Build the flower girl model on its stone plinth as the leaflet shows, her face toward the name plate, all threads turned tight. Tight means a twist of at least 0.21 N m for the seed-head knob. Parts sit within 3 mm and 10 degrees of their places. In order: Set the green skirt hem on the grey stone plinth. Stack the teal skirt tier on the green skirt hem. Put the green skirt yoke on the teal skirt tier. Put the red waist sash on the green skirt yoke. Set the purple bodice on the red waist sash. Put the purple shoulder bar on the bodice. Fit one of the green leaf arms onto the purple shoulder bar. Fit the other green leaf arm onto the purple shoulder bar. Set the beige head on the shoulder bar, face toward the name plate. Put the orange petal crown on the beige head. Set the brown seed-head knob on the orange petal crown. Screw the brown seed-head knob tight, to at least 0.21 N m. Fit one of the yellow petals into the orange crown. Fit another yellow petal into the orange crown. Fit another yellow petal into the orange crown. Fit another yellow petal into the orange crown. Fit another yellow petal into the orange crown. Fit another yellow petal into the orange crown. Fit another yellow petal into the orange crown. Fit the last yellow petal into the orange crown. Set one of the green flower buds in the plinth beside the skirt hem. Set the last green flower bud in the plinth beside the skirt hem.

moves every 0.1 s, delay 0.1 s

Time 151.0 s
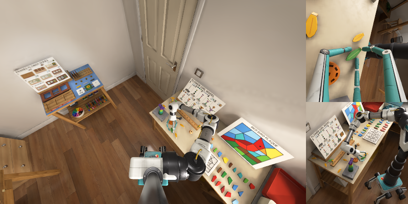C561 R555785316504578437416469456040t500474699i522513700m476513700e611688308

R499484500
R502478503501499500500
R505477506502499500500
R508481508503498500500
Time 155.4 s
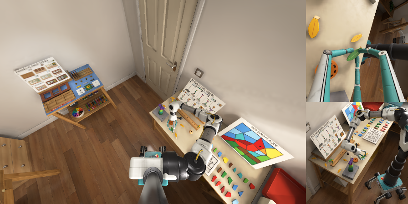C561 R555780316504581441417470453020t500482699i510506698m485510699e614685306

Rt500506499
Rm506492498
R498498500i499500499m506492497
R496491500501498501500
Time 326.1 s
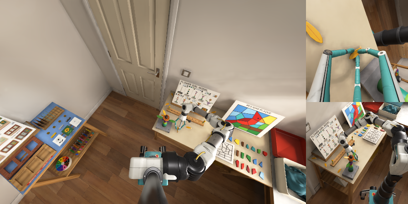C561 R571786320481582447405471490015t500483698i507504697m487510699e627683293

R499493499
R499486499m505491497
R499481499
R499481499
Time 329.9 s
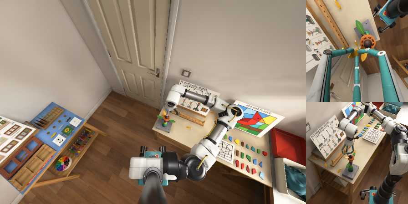C561 R537713341504599514401506485016t500482699i507504697m485508700e619646307

R498502495500494501500
R498502496
Rm508493497
R498502498
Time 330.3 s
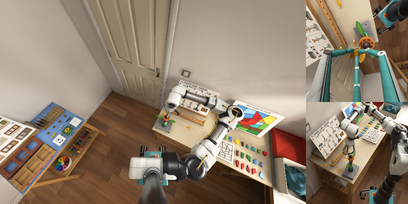C561 R537714339502599514402505479016t500482699i507504697m485508700e620647306

R499502499
R499502499
R499502499
R499503499
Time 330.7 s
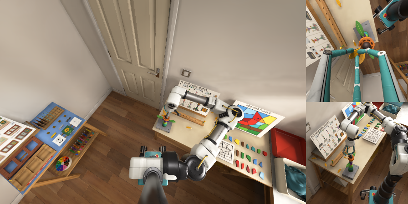C561 R537715339502599514402505479015t500482699i507504697m486509700e620647306

Rm506491497
hold
Ri502501501m507492497
hold
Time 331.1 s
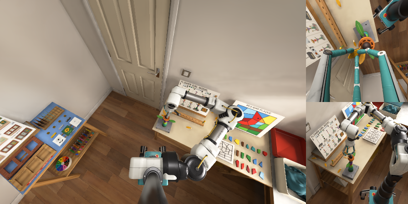C561 R537716339502599514402505479015t500482699i506503696m485508700e620648306

hold
R499498499
R499496499
R499493501
R500491502i499500500
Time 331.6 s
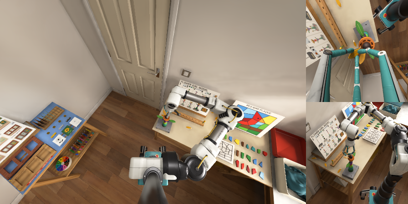C561 R537715339502599514402505479016t500482699i508504697m486508700e620647306

R500492504
R501494504499500500500
R501496503
R500498502
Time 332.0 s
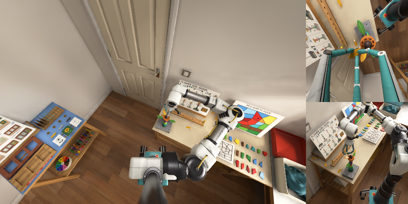C561 R538713341502599513402504479016t500482699i507504697m486508700e620647306

hold
R499499500
hold
hold
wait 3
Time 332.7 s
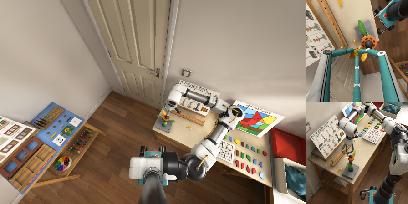C561 R538713342502599513402504479016t500482699i507504697m486508700e620647306

hold
R499494499500501501500
R503491500499502503500
R517499502496507510500
R532514504493511518500
R542528504491513521500
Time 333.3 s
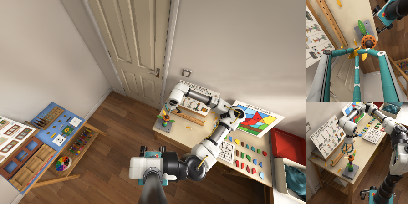C561 R540712342498599511402500482016t500482699i507504697m486508700e624647302

R544536502491513521500
R540540498491512519500
R535542494491511518500
R531544490490510517500
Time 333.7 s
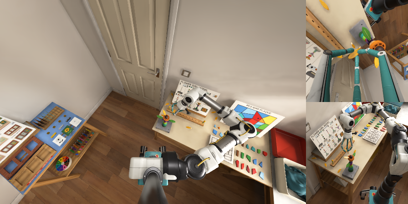C561 R552723342473596502404473499016t500482699i507504697m486508700e637658282

R528546488490510517500
R525548485490510516500
R521548482489510516500
R517548478489509516500
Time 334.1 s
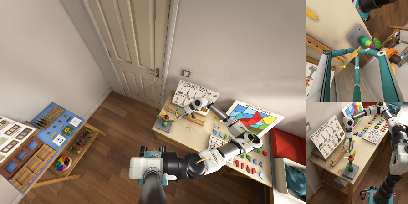C561 R562739338453588495412455515016t500482699i507504697m486508700e643664268

R513548475488509515500e503510484
R509548473488508515500
R506547472487508515500
R502547469486508515500
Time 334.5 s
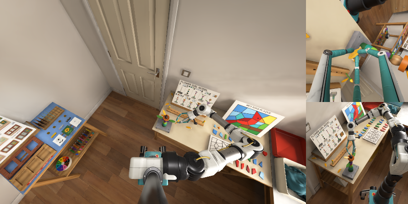C561 R566756330436576488425442532016t500482699i507504697m486508700e644668262

R499546468485508515500
R495545467485507515500
R492543467484507516500
R492537472485506515500
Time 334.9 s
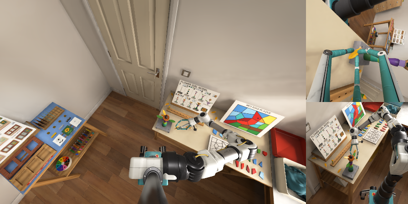C561 R565772319422560482440437549016t500482699i507504697m486508700e642676262

R493530480487505512500
R495521489491503507500
R496514494
R498507498
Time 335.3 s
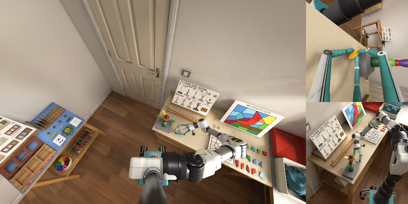C561 R562783311412543478454438563016t500482699i507504697m486508700e639687264

hold
R499500499
hold
hold
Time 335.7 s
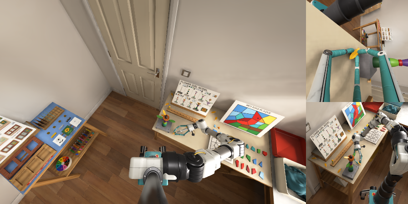C561 R562785311412542478455438564016t500482699i507504697m486509700e638688265

R499499499500499500500t500503499m503496498
Rt500500501m501500500
Rt500499500i501501500m499500500
Rt500498500i502501500m498500500
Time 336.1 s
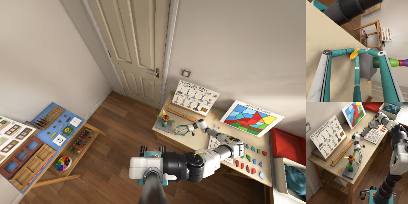C561 R562785310412542478454438564016t500482699i507504697m486509700e638689266

Rt500498499i503501500m498501500
Rt500497500i503502500m498501500
Rt500494500i510506501m494503500
Rt500493501i510506502m495502500
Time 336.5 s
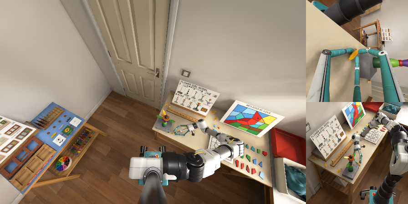C561 R562785310412542477454438564022t500479699i510506697m483510700e638689266

Rt500492501i508504502
Rt500492501i504502501
Rt500492501
Rt500492501
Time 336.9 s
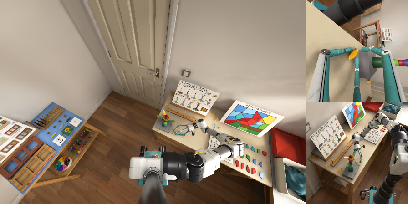C561 R562785311412542477454438564035t500476699i520512699m478512700e638689266

R500495498500501499500t500492501
R500487498500501497500t500491502
R501479496499503488500
R502473494497506474500t500501500
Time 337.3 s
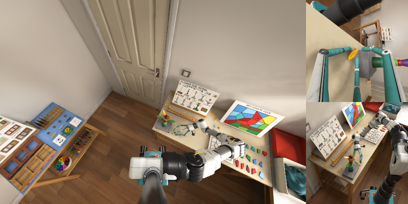C561 R562783310413543478454439564041t500469700i521512699m478512700e639687265

R502473491497508465500t500507499
R502478491498509465500t500507499
R502486493499509472500
R501494496499507481500
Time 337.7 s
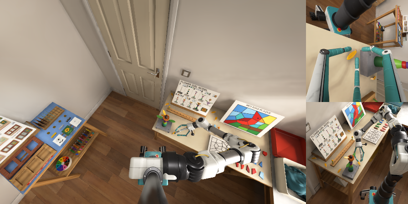C561 R564777308431571483441460570038t500474700i521512699m478512700e645672256

R500498498500504489500
hold
hold
hold
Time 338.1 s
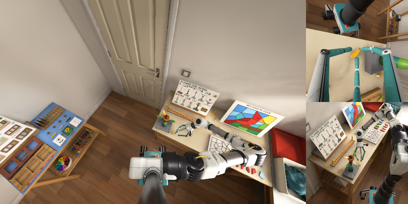C561 R566776308444582487440471574037t500475699i521512699m478512700e646668254

R499499499
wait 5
R495503501500498499500
R491507504500496499500
R487513508500493499500
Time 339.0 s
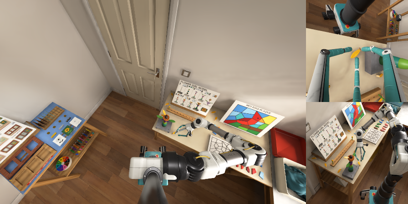C561 R565777308444582486439471574037t500475699i521512699m478512700e645669255

R486517509500492499500e492513528
R488517506500492499500
R493515503500494499500
R496511501
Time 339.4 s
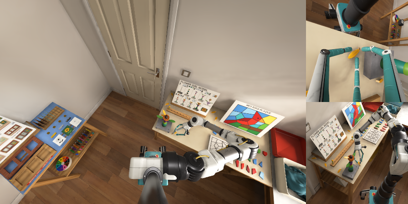C561 R561782310447582481432472568037t500475699i521512699m478512700e643673263

R498508499500499500500
hold
hold
hold
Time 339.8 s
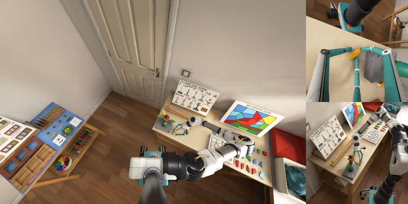C561 R561786310447582479431472566037t500475699i521512699m479512700e642675266

Rt500505500i496498500m505497500
Rt500509500
Rt500504500m505497500
Rt500504500i497498500m504498500
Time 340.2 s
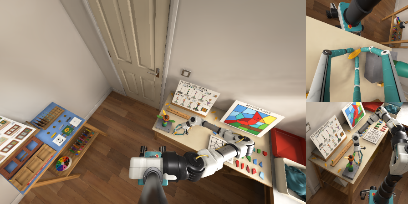C561 R561786310447582479431472566026t500482699i518510699m483510700e642675266

Rt500500501i497498500m500499499
Rt500501500i501500500m501499499
Rt500504498i496498499m507495498
Rt500507497i493496497m510494497
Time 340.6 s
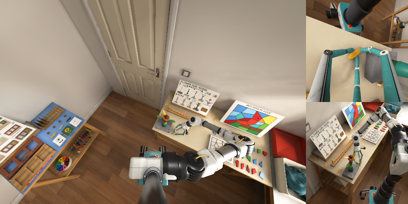C561 R561786310447582480431472566024t500482700i516509699m484510699e642675266

hold
Rt500507499m507492498
Rt500506499m505491498
hold
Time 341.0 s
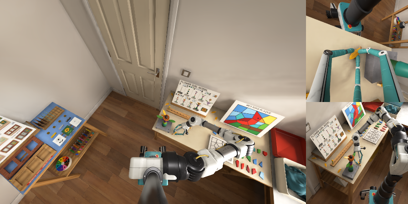C561 R561786310447582480431472566016t500483699i509505696m488511699e642675266

Rt500506498m505490497
hold
hold
R499493500
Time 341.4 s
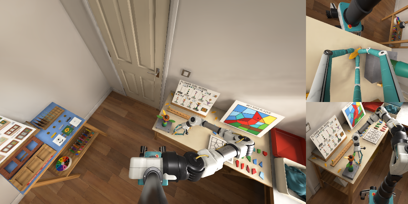C561 R561786310447582480431472566016t500483699i509505696m487510699e642675266

R499486500
R499482499
R499482498
R499487499
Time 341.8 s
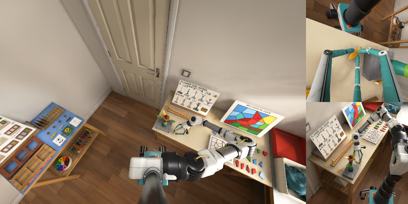C561 R561782310447582480431472566016t500483699i509505696m487510699e642674265

Rm504490497
R499497499
hold
hold
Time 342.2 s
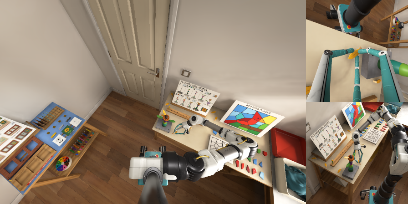C561 R561779311447582480431472566017t500483699i509505696m485509699e643672264

R504496497502499499500
R510491496504497497500
R519479500507494495500m507492497
R526466508510491492500
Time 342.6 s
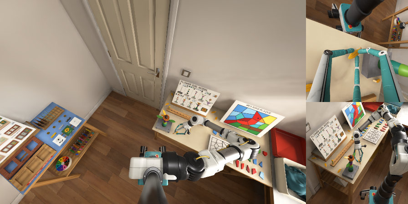C561 R563778310449584481429472564017t500483699i509505696m485509700e643671262

R525454520513488491500
R519445530514487489500
R507440536513486489500
R497438538512487488500
